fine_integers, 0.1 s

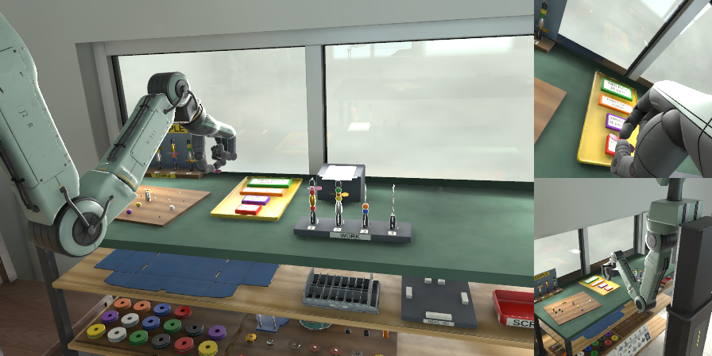R 580 -80 128, 5 0 -100, 96 -28 5, 0, tips 22 44 129, 25 66 131, 8 53 80, -13 50 71. Base. Camera -364 -591 466, 88 35 -32, 35 -94 -6
58026,-8017,12841,24914,18638,586,0,2211,4355,12881,2470,6551,13107,806,5326,8026,-1347,5013,7131,0,0,0

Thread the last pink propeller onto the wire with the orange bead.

57978,-13271,13632,24426,19290,598,0,2233,4726,12679,2512,6249,12948,801,5324,8077,-1347,5033,7195,-1,1,-3
